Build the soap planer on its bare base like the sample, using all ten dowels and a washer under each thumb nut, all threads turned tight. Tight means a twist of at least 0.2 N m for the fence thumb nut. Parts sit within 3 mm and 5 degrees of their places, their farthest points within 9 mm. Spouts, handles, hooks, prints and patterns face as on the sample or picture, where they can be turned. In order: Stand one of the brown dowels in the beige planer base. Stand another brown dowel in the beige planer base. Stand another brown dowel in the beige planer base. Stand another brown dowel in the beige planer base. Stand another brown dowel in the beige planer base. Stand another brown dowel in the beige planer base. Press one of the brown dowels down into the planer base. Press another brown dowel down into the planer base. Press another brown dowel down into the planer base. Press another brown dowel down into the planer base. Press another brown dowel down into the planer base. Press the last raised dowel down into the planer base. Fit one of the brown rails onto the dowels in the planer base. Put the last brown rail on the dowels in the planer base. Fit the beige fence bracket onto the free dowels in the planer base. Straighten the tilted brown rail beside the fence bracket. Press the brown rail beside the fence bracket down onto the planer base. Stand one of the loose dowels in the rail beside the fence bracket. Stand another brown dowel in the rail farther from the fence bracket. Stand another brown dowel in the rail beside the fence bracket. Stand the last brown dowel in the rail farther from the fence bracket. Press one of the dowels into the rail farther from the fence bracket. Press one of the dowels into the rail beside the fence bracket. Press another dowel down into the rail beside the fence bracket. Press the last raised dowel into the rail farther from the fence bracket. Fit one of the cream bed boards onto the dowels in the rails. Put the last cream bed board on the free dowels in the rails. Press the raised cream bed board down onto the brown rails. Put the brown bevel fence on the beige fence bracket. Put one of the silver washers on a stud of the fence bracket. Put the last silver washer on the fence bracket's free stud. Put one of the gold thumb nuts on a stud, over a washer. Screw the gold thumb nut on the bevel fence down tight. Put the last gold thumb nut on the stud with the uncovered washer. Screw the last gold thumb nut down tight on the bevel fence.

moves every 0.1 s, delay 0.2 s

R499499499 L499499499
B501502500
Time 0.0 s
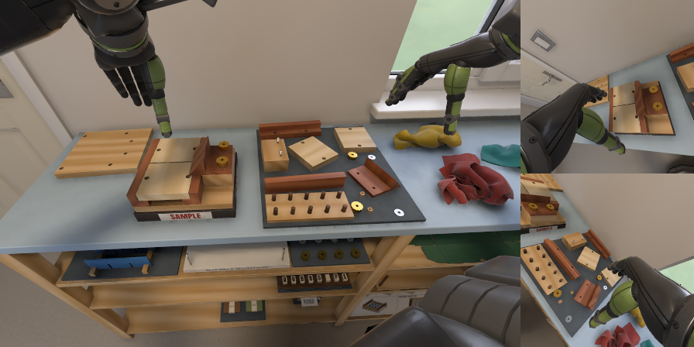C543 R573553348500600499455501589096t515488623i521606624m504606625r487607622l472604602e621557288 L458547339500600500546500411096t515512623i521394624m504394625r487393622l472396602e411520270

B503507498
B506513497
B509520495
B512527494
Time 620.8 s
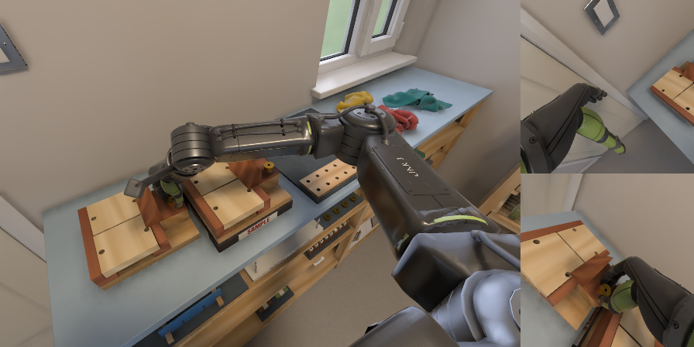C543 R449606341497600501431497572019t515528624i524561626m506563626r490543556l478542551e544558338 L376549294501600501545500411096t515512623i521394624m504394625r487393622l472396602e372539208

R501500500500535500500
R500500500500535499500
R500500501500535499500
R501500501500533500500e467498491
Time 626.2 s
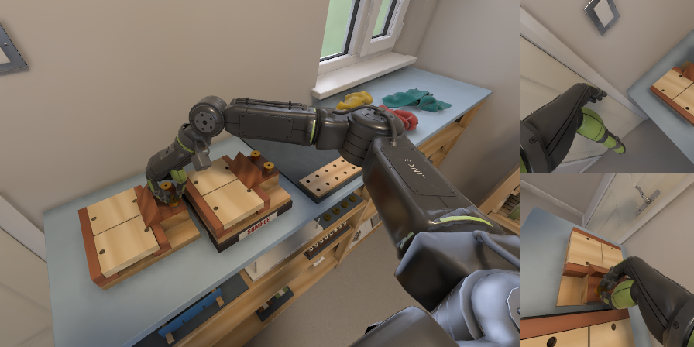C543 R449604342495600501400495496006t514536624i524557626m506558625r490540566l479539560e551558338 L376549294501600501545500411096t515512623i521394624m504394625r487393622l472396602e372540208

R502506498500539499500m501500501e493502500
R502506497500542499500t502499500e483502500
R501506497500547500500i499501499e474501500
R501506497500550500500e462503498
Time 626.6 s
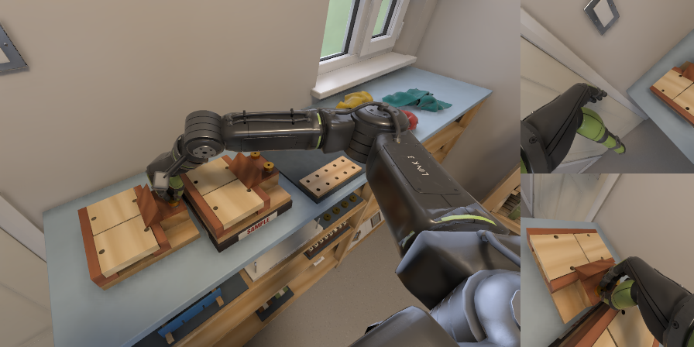C543 R449604342496600503414495551006t514536624i524557626m507558625r490540566l479539560e549558338 L376549294501600501545500411096t515512623i521394624m504394625r487393622l472396602e372540208

R500506497500553500500t503500501e452503495
R499505498500556500500t502502500m500499500e447505491
R499506498500556500500t503511497i500495499m499496498r500500498l500500498e445500487
R499506498500556500500t504519493i499491497m499492496r500500497l501500497e445486483
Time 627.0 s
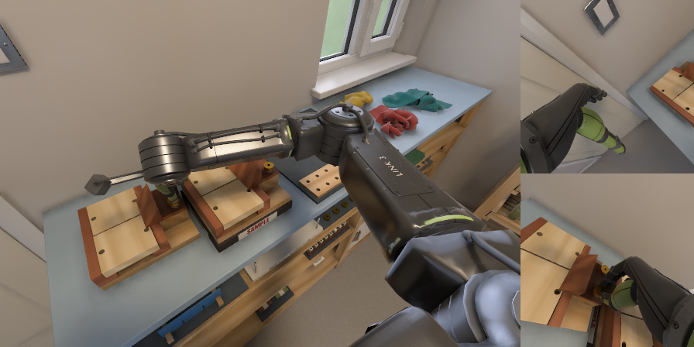C543 R449603342500600505475495597007t514535624i523558625m507557625r490540566l479539560e530557336 L376549294501600500546500411096t515512623i521394624m504394625r487393622l472396602e372539209

R499506499501556500500t504520492m499491496r500500497e447474479 Le500499498
R499505501502556500500t505516494m500496498r500500497l501501497e451474475
R500504502501556500500t505513495i498492497m500500501r500500497e455485473
R500501502501542500500t505510497i499493498m500502501r500500497l501500498e467489477
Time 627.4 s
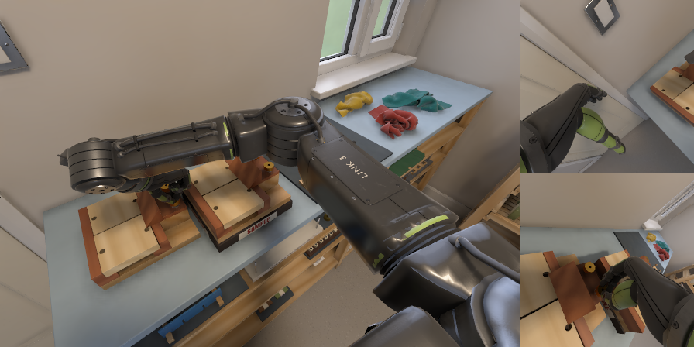C543 R449604341504600504553494584001t511538623i524559625m506550621r490540563l479539557e509548328 L376549294501600501545500411096t515512623i521394624m504394625r487393622l472396602e372539209

R501495501501520500500t505508497i499494498m500503501r500500497l500500498
R501493501t504506498i499495499m500503501l500500498
Rt504504499i499496499m500503501r500501497l500500498
Rt501495502i500502501m500505502r500500504l500499504
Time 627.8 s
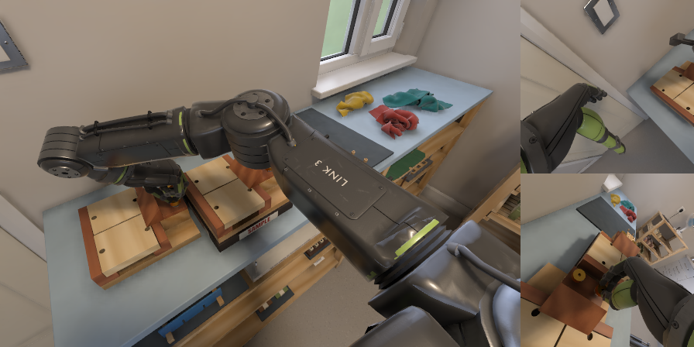C543 R449603341506600502581494559000t514541622i523556624m506553623r490540559l479540554e501545322 L376549294501600500545500411096t515512623i521394624m504394625r487393622l472396602e373539209

hold
hold
R502499500500486500500r500500502l500500502
R502499500500463500500r500500502l500500502e524495516
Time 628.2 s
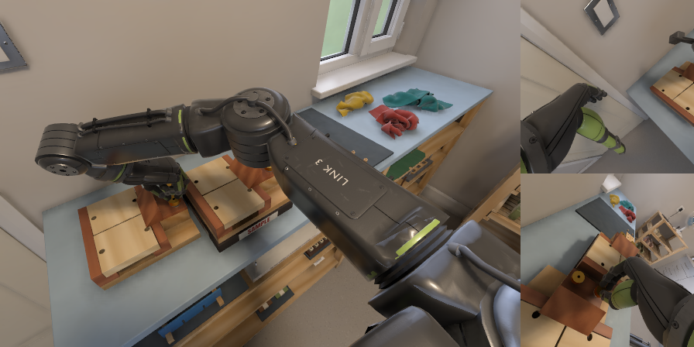C543 R449602341506600503581494558006t515537624i523557625m506558625r491540563l479539557e501544322 L376548294501600501545500411096t515512623i521394624m504394625r487393622l472396602e373539208

R503499500500449501500
R503499499500445501500r500500502
R503498498500445500500e545487518
R502499498500445500500
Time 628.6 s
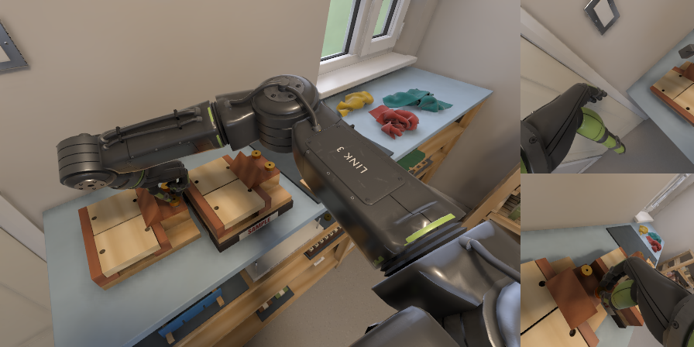C543 R449602341503600505528494596006t515536624i523557625m506558625r491540565l479539559e516541330 L376549294501600500545500411096t515512623i521394624m504394625r487393622l472396602e373539208

R502499499499446500500e552495514
R502500499499446500500
R502499500500448501500e547503507
R502499501500452501500
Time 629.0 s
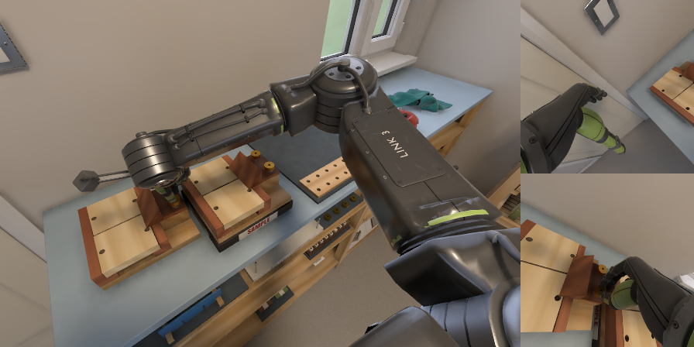C543 R450602341499600505449495586006t515536624i523557625m506558625r491540566l479539559e537539336 L376549294501600501545500411096t515512623i521394624m504394625r487393622l472396602e372539208

R502499501499456500500
R501499501499462500500
R501499501499466501500
R501499501499468501500
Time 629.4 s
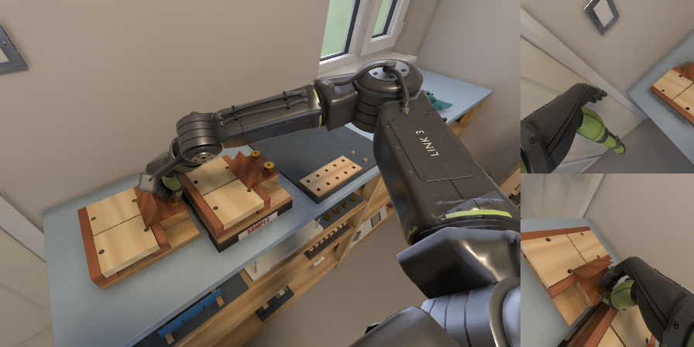C543 R450602341496600503407496536006t515536624i523557625m506558625r491540566l479539559e550540337 L376549294501600500545500411096t515512623i521394624m504394625r487393622l472396602e372539208

R501499502500468501500
R500499501501467500500e493532503
R501499501501466500500e487538502
R501502500500472501500e486535500
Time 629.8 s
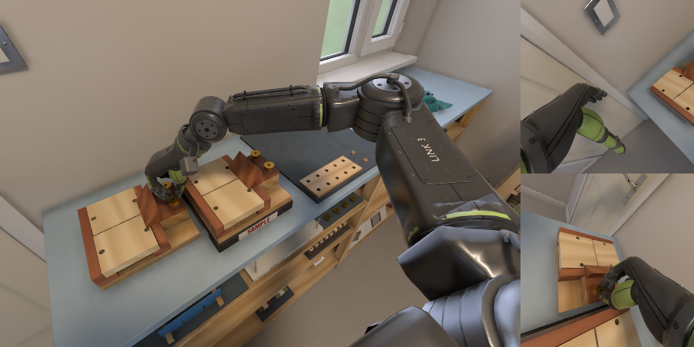C543 R449603342495600500401495489006t515536624i523557625m506558625r491540566l479539559e550549338 L376549294501600500545500411096t515512623i521394624m504394625r487393622l472396602e372539208

R502508499500485501500
R502508499500502500500e502512499
R502507499500521499500e510499500
R502507499500533499500
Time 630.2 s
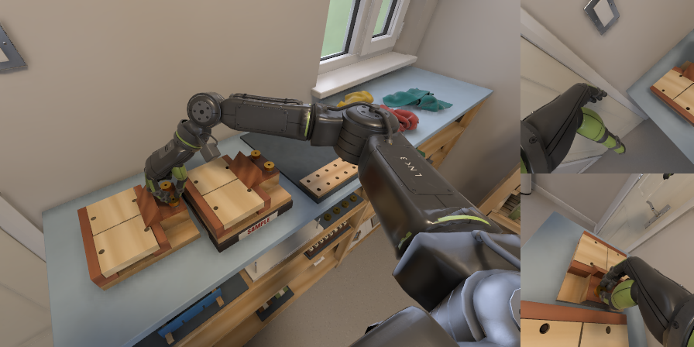C543 R449603342494600498406494468006t514537624i523557625m506558625r491540566l479539559e548559338 L376549294501600501545500411096t515512623i521394624m504394625r487393622l472396602e372539208

R502507498500536500500t502498501
R502506499500536500500e505493500 Le500500500
R502506498500536499500
R502506498500538499500t503499501i501502501
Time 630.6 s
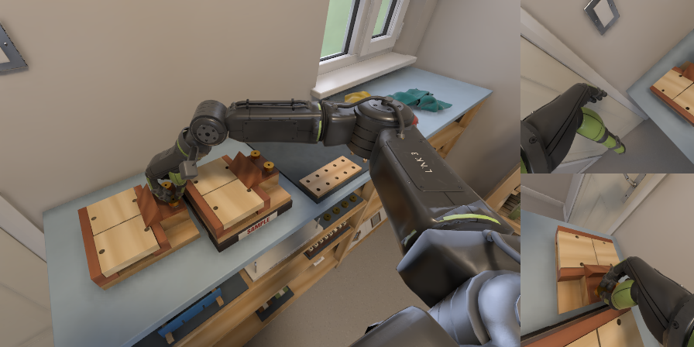C543 R449604342494600501402494517006t514536624i523556625m506558625r491540566l479539559e552554338 L376549294501600501546500411096t515512623i521394624m504394625r487393622l472396602e372539208

R502506498500543500500
R501506498500548500500i501503501
R500506498500552500500t503498500e456501497
R500506498500554499500t504498500e447502493
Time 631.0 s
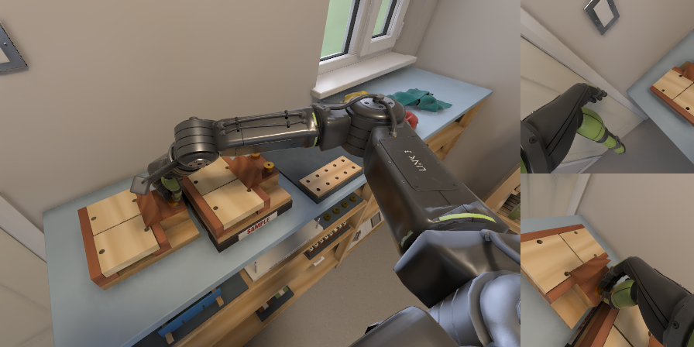C543 R449604342497600504430495571005t514537624i524556625m506558625r491540566l479539559e544554338 L376549294501600500545500411096t515512623i521394624m504394625r487393622l472396602e372539208

R499506499500555499500i500504502e444504489 Le500501502
R499506499501556499500e444499485
R500506498501556499500e445486480 Le500501501
R500506499500556499500t503499501i501506502e448476476
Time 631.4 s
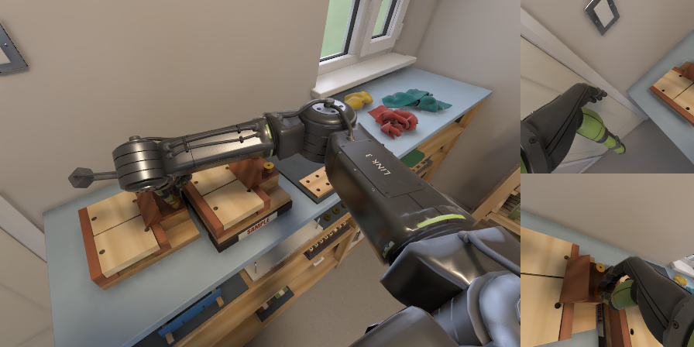C543 R449603342501600505503495600006t515536624i523555625m506558625r491540566l479539559e522553334 L376549294501600500546500411096t515512623i521394624m504394625r487393622l472396602e372539209

R501506501501556500500e451487474
R501505501501552500500t501500501e458495474
R501500500500533500500t500501500e474495482
R502496500500509500500t499500500i501506502
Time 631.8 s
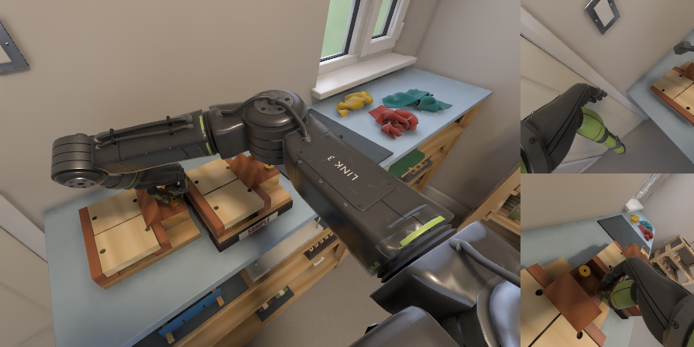C543 R449604342505600503574494567007t518535625i523556625m506558625r491540566l479539559e503546324 L376549294501600500546500411096t515512623i521394624m504394625r487393622l472396602e373539209

R503495501501480500500t498500500i501505501
R503496501501457501500i501502500e529480516
R503497499500447501500i500497499e538477518
R503498498500445500500i499496499
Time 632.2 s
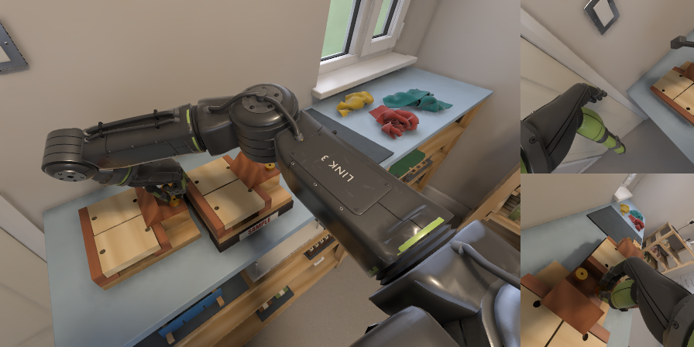C543 R449603341505600504557494582009t516536625i524562627m506558625r491540566l479539559e508541325 L376549294501600500545500411096t515512623i521394624m504394625r487393622l472396602e373539208

R503499499500445500500
R502499500500445501500t499500499
R502499500500445501500
R502499500500446500500
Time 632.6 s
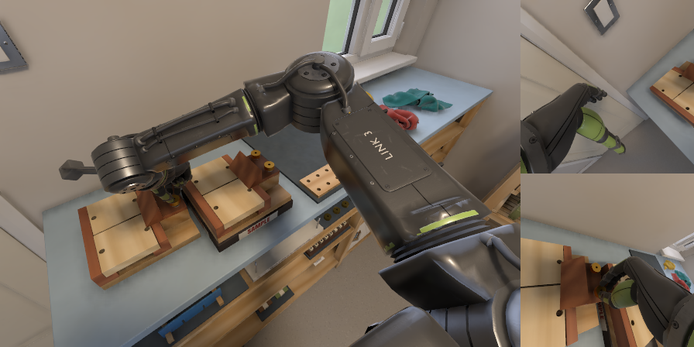C543 R450602341500600505479495598007t516536625i524558626m506558625r491540566l479539559e528536333 L376548294501600501545500411096t515512623i521394624m504394625r487393622l472396602e372539209

R502499500500450500500e543503506
R502499500499454501500
R502499501499458501500
R501499502499464501500
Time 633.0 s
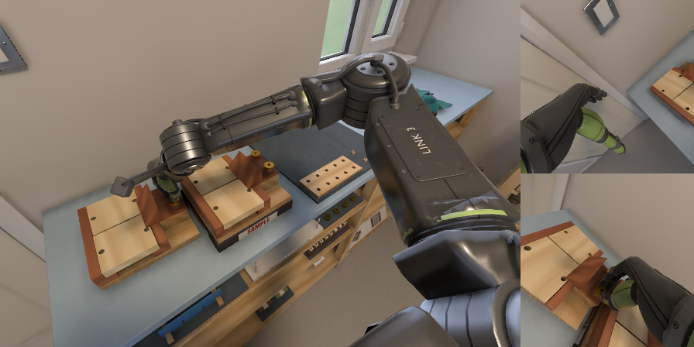C543 R450603341497600504418495557007t515536624i524558626m506558625r491540566l479539559e546538336 L376549294501600501545500411096t515512623i521394624m504394625r487393622l472396602e372539208

R501499502500468501500
R501499501500469500500
R501499502500468500500e500528503
R500499501500466500500e493543504
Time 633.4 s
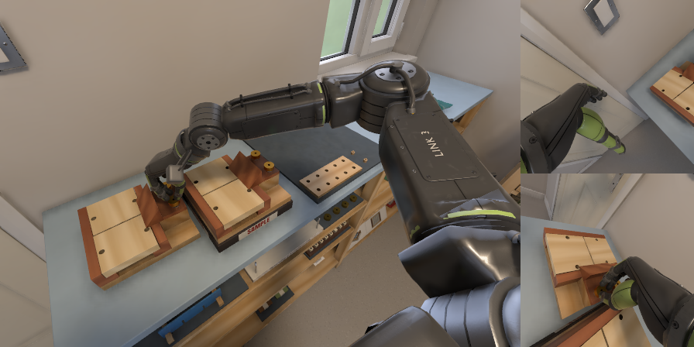C543 R450602341495600501400495504007t515536624i524558626m506558625r491540566l479539559e551542337 L376549294501600500545500411096t515512623i521394624m504394625r487393622l472396602e372539208

R501500500500466500500e488545501
R501504500500476501500
R502510500
R502507499501510500500
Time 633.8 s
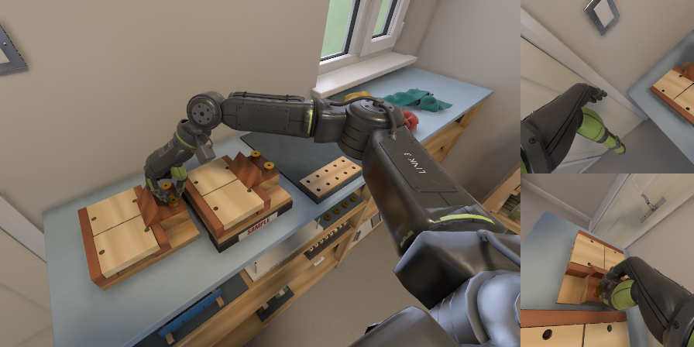C543 R449603341495600498406494466007t515536624i524558626m506558625r491540566l479539559e547558337 L376549294501600500545500411096t515512623i521394624m504394625r487393622l472396602e372539208

R503506499501526499500
R503506500500534499500t501501500
R503507500500536499500
R502507499500536499500e502492500 Le500500499
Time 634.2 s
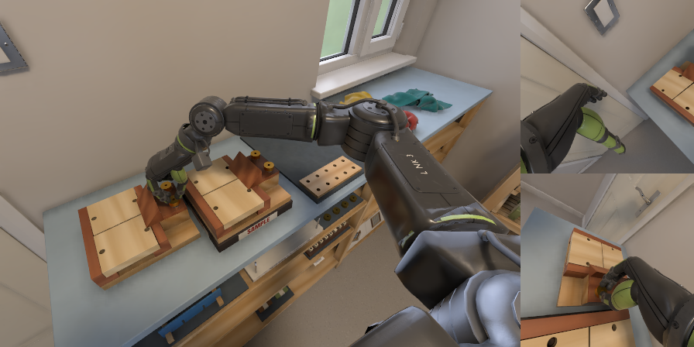C543 R449604342494600500400494494007t514535624i523557625m506558625r491540566l479539559e551555338 L376549294501600501545500411096t515512623i521394624m504394625r487393622l472396602e372539209

R502507499500536499500t501502500i501501500
R502507499500539499500
R502506499500544499500t502502500i501502500
R502506498500548500500
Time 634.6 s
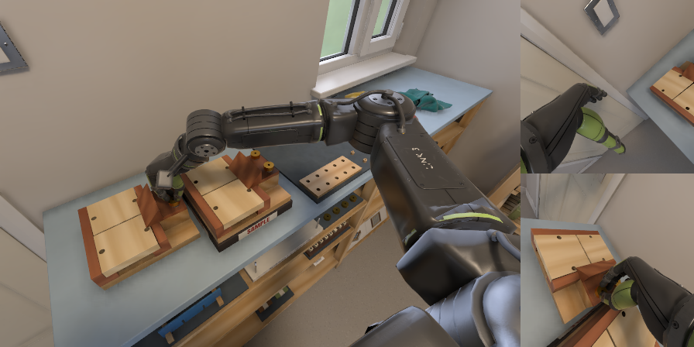C543 R449604342495600503412495547007t514536624i524557625m506558625r491540566l479539559e550551338 L376549294501600500545500411096t515512623i521394624m504394625r487393622l472396602e372539209

R501506498501551500500t503501501i500502501e455500496
R500506499501554499500e448500493
R500506500500556499500i499501501e443505488
R500506500500556499500t504500500e444503484 Le500499500
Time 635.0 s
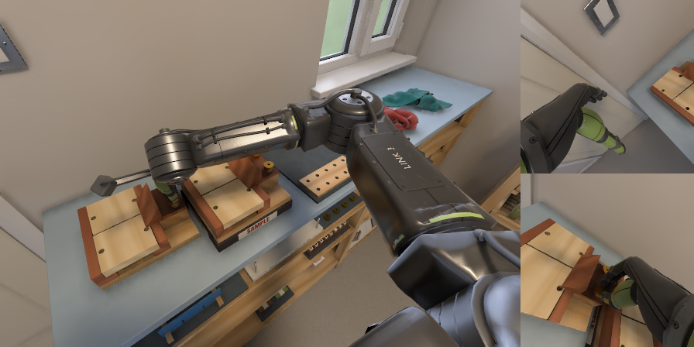C543 R449603342499600505466495594006t514537625i524557625m506558625r491540566l479539559e533551337 L376548294501600500545500411096t515512623i521394624m504394625r487393622l472396602e372539209

R500506500500556499500e445490479
R500506500501551499500e452480477
R500506499501530500500e472488485
R501506499501510500500
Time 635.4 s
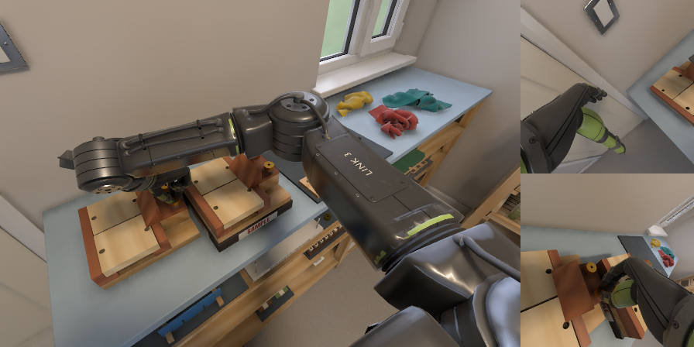C543 R449604342504600504544495590006t514536625i523557625m506558625r491540566l479539559e511547329 L376549294501600500546500411096t515512623i521394624m504394625r487393622l472396602e372539209

R502506500t504499500
Ri501501501
hold
R501499500t502499500
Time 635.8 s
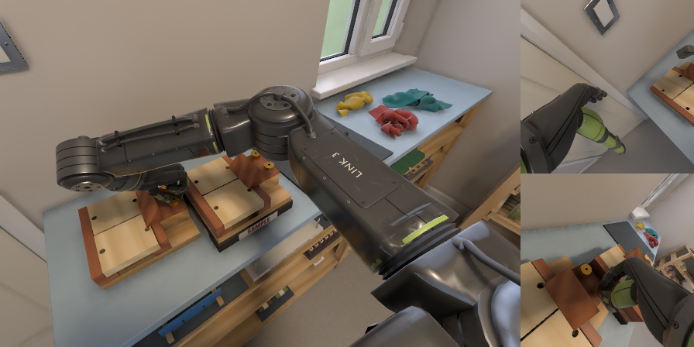C543 R449604341504600504552494585006t516537624i523558625m506558625r491540566l479539559e509546328 L376549295501600500545500411096t515512623i521394624m504394625r487393622l472396602e372539209

hold
Rt499500500i500501500
R501500500t498500500
Rt497500500
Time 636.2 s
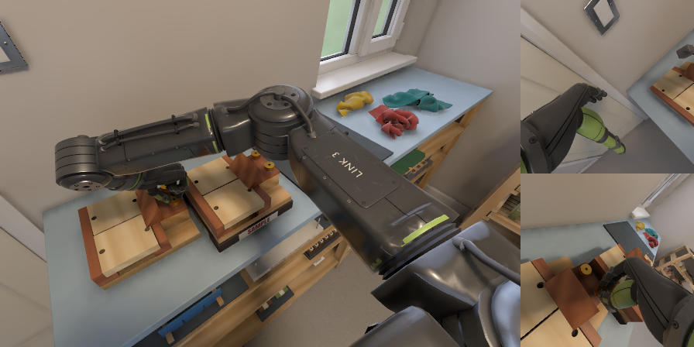C543 R449603341505600504552494585007t518536624i524558626m506558625r491540566l479539559e509546327 L376549294501600500545500411096t515512623i521394624m504394625r487393622l472396602e373539208

R501500500501501501500t498500500
R501499500501507501500i500500499e493498496
R501499501501513500500
R501498501501517500500
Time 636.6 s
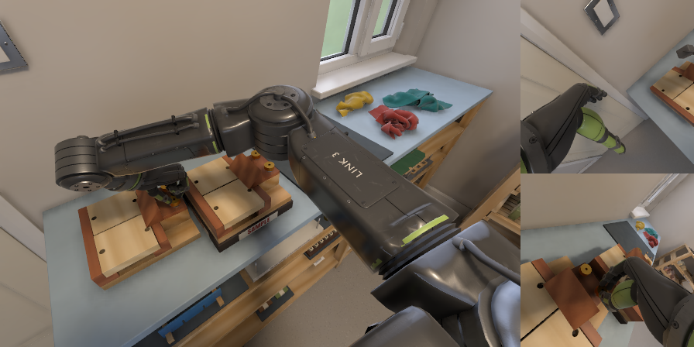C543 R449603341504600504555494583007t515536624i524558626m506558625r491540566l479539559e508545327 L376549294501600500545500411096t515512623i521394624m504394625r487393622l472396602e372539208

R501497501501518501500i500499500
R501497500500518501500e487498491
R502497501500517501500e486491490
R501497500501511501500
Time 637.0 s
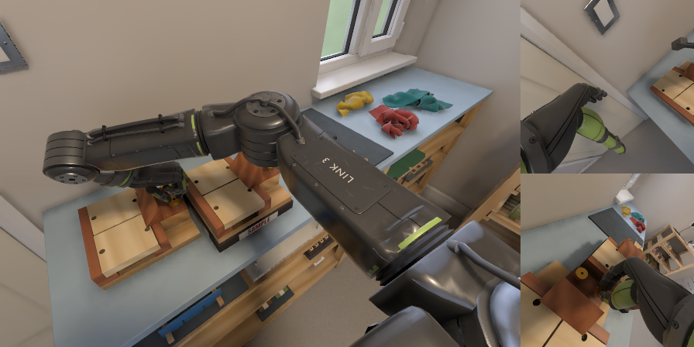C543 R449603341505600503575494566007t515536624i524558625m506558625r491540566l479539559e503546323 L376549294501600500545500411096t515512623i521394624m504394625r487393622l472396602e373539208

hold
hold
hold
hold
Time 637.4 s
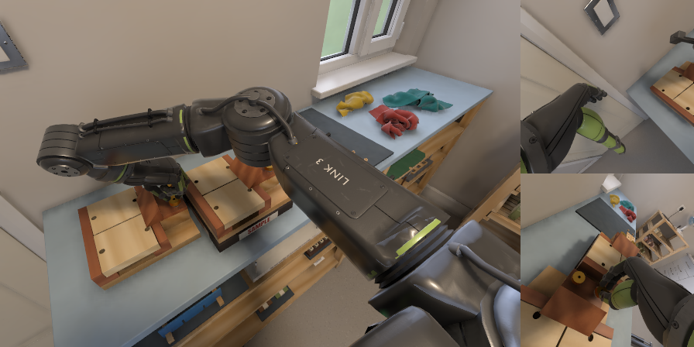C543 R449602341505600503581494558007t515536624i524557625m506558625r491540566l479539559e501544322 L376548294501600500545500411096t515512623i521394624m504394625r487393622l472396602e373539208

hold
R502500500
hold
R501500499
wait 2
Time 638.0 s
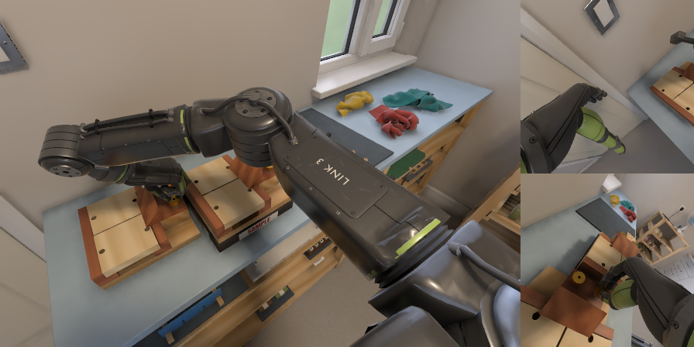C543 R449603341505600503581494559007t515536624i524557625m506558625r491540566l479539559e502544322 L376549294501600500545500411096t515512623i521394624m504394625r487393622l472396602e373539208

R502499500500477500500
R503499500500454500500e531494520
R504498499500446500500
R503498499499445500500
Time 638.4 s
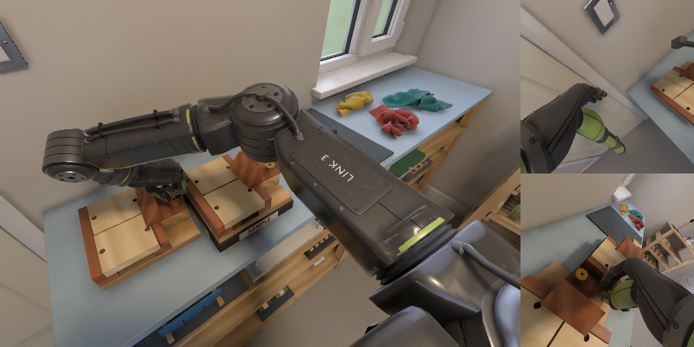C543 R450603342504600505557494582007t515536624i524557625m506558625r491540566l479539559e509543326 L376549294501600500546500411096t515512623i521394624m504394625r487393622l472396602e373539208

R502499499499445500500
R502500498500445500500e550492515
R502499499500445501500
R502499499499446501500
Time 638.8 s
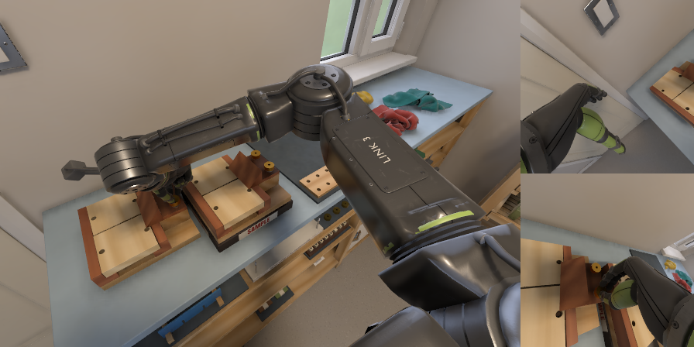C543 R450603341500600505479495598007t515536624i524557625m506558625r491540566l479539559e528539334 L376549294501600500545500411096t515512623i521394624m504394625r487393622l472396602e372539208

R503500500499450500500e546505506
R502500501499454500500
R501499501499458501500e525502501
R501499501499463501500
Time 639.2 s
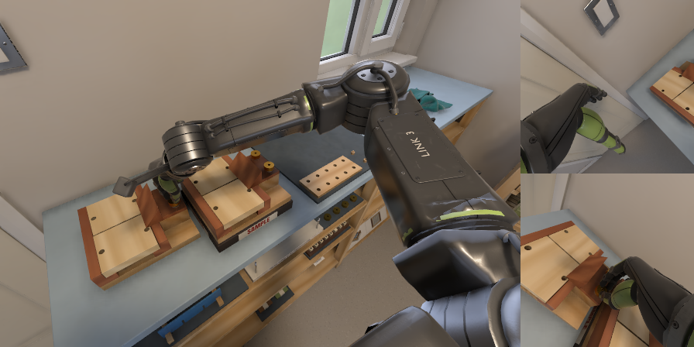C543 R450603341497600503418496557007t515536624i524557625m506558625r491540566l479539559e547541337 L376549294501600500545500411096t515512623i521394624m504394625r487393622l472396602e372539208

R501499502500467501500
R500499502500468501500
R500498501500467500500e499530502
R501499501500466500500e492541503
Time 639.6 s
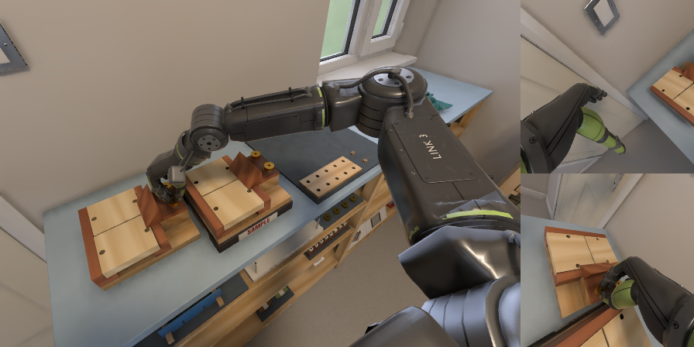C543 R450604341495600500400495508007t515536624i524557625m506558625r491540566l479539559e551544337 L376549294501600500545500411096t515512623i521394624m504394625r487393622l472396602e372539208

R501501500500467500500e486543500
R501503500500478501500
R502510499500493500500
R502508500501512500500
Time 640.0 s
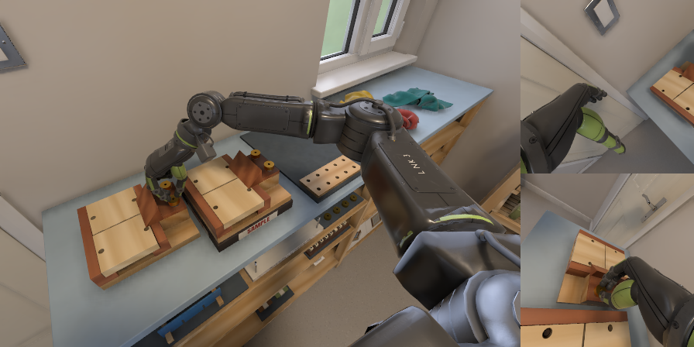C543 R449604341495600497406494465006t515536624i524557625m506558625r491540566l479539559e547559337 L376549294501600500545500411096t515512623i521394624m504394625r487393622l472396602e372539208

R502508500501528499500
R502508500500535499500i500501501
R503509499499536499500
R503509499500536499500e503495500 Le500501500
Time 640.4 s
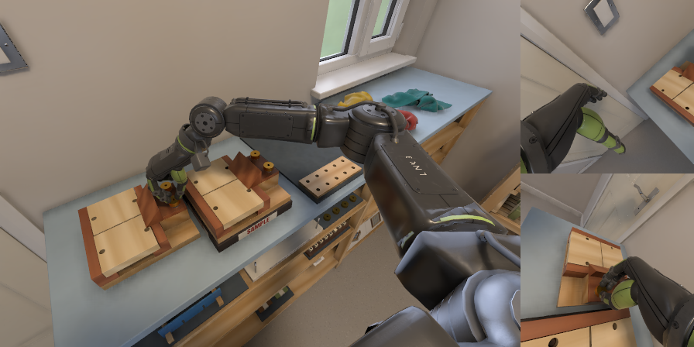C543 R449604342495600500400494497006t514536624i524556625m506558625r491540566l479539559e551556338 L376549294501600501545500411096t515512623i521394624m504394625r487393622l472396602e372539209

R502509499500537499500i500502501
R502509499500540499500t502500500
R502508499500544500500i500503501
R502508499500548500500
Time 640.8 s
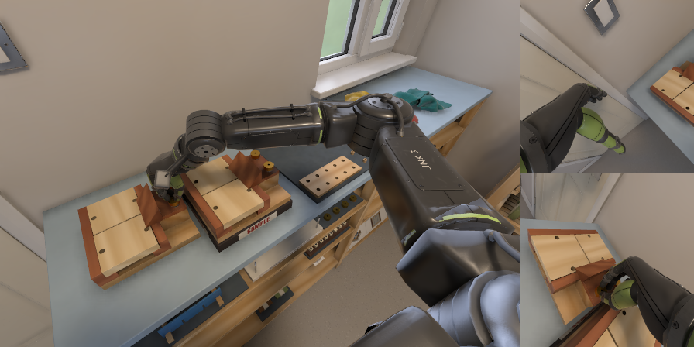C543 R449604342495600502413495550006t514536624i523556625m506558625r491540566l479539559e549553338 L376549294501600501545500411096t515512623i521394624m504394625r487393622l472396602e372539209

R501508499500552499500t502501500i500504501e453501496
R500508499500555499500e445500492
R500508499500556499500e444504488
R500508499500556499500t503501500i501504501e444497484
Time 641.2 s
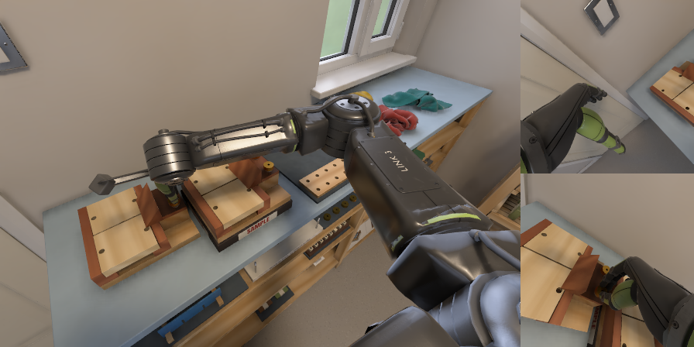C543 R449604342498600505471495595007t514536624i523556625m506558625r491540566l479539559e532553337 L376548294501600501545500411096t515512623i521394624m504394625r487393622l472396602e372539209

R500508500500556499500i501505502m501499501e445482479 Le500498498
R500508501500556499500e448482475
R500508501501556499500t504501501i501505502e453496473
R500505501501545500500e463497477
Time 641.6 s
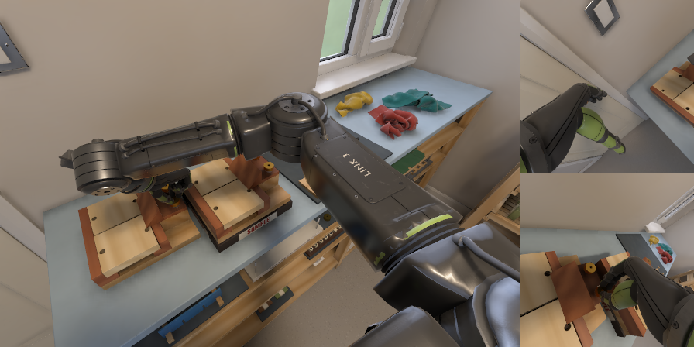C543 R449604342503600504550495586006t514536624i523556625m506557625r491540566l479539559e510547329 L376548294501600501545500411096t515512623i521394624m504394625r487393622l472396602e372539209

R500500501500524500500e481492486
R501498501500497501500i502505501
R502497501501469501500t502499500e522494514
R503497501501452501500
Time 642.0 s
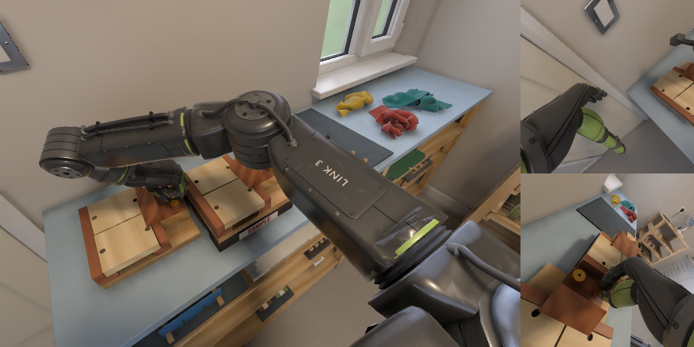C543 R449603341505600502577494563006t517538625i524559626m507557626r491540566l479539559e503545323 L376549294501600500545500411096t515512623i521394624m504394625r487393622l472396602e373539209

R504498500501446501500t499499499i499497499
R503498499501445501500i499496499
R502499499500445500500t498500499i499496499e549490517
R502499500500445500500t498500500
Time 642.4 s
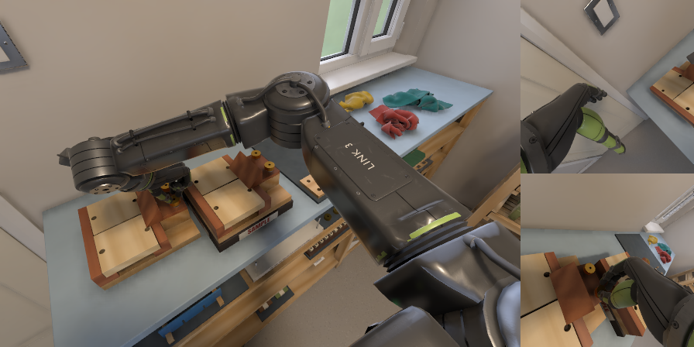C543 R450603341501600505512494599007t517536624i524559626m507557626r491540566l479539559e520541332 L376548294501600501545500411096t515512623i521394624m504394625r487393622l472396602e373539208

R502499500500445501500e553498511
R502499500499447501500
R502499501499451500500
R502499501500455500500e531504502
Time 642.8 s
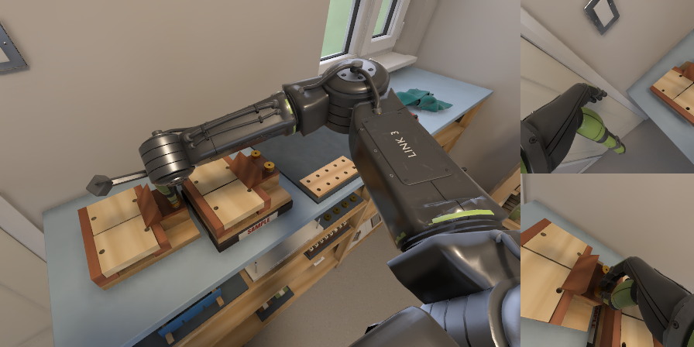C543 R450603341497600503430496571007t515536624i524558625m507557626r491540566l479539559e541540336 L376549294501600500545500411096t515512623i521394624m504394625r487393622l472396602e372539208

R501499501500460501500
R501499502499465501500
R501499502499468501500
R501498502500468501500
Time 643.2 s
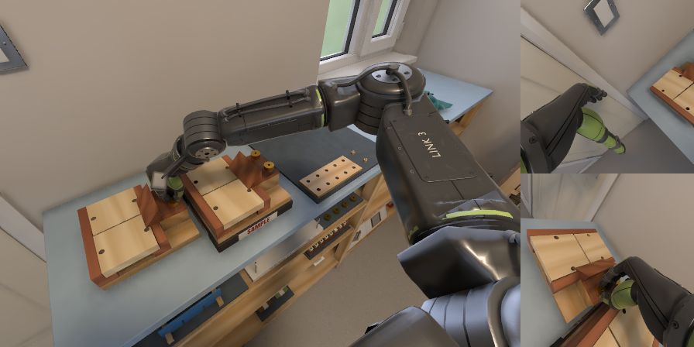C543 R450603341496600501404496527007t515536624i524558625m507557626r491540566l479539559e551542337 L376549294501600501545500411096t515512623i521394624m504394625r487393622l472396602e372539208

R500499502501466500500e495534503 Le500500500
R500499501501465500500e489544501
R501502500500470501500e485537500 Le500500502
R502507500500484501500
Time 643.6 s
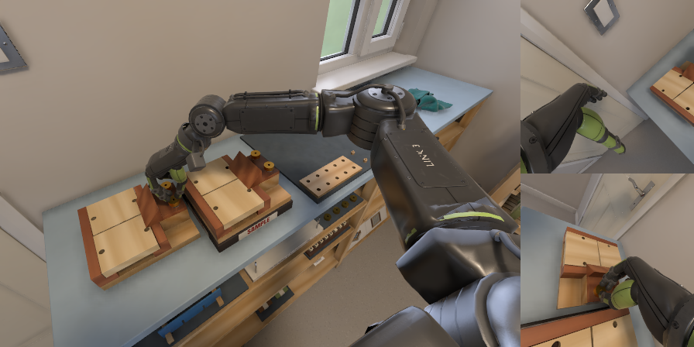C543 R449604342495600498403495478007t515536624i524558625m507557626r491540566l479539559e549555338 L376549294501600500545500411096t515512623i521394624m504394625r487393622l472396602e372539208

R502510499500501500500
R503509499500519499500m499501500
R503509499500531498500m499502500
R503509499500536499500
